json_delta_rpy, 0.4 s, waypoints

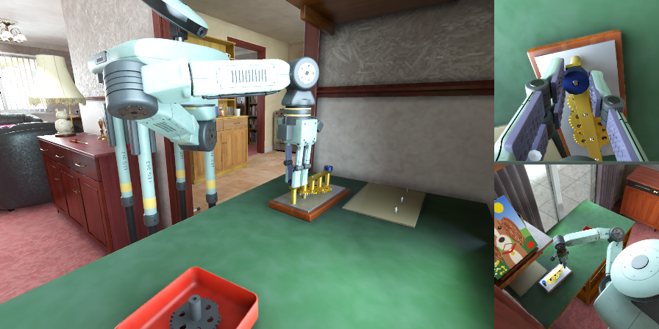R 615 18 896, 0 0 -100, -98 22 0, 23. Base. Camera 931 -486 1083, -67 70 -25, 72 69 -1

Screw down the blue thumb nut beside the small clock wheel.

{"arm": {"position": {"x": 0.2, "y": 0.3, "z": -0.1}, "rotation": {"roll": 0.0, "pitch": 0.0, "yaw": -52.1}, "grip": 0.12}}
